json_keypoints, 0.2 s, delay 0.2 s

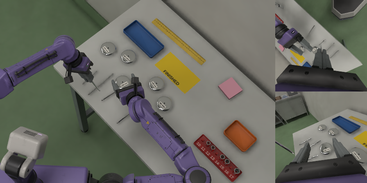R 547 -265 963, 81 34 -48, 39 -92 -1, 75. L 517 -131 1037, -10 -37 -92, 27 88 -39, 5. Camera -253 -291 2643, 41 -2 -91, 4 -100 4
{"right": {"points": [449.8, -306.6, 1020.6, 528.2, -221.7, 963.3, 564.8, -308.8, 962.3]}, "left": {"points": [529.3, -86.2, 1147.3, 520.1, -120.0, 1031.8, 513.6, -141.9, 1041.4]}}

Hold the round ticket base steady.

{"right": {"points": [463.6, -275.6, 995.8, 561.1, -210.8, 936.5, 573.1, -316.5, 936.2]}, "left": {"points": [529.8, -88.0, 1167.3, 528.9, -93.3, 1047.0, 523.2, -112.3, 1049.5]}}
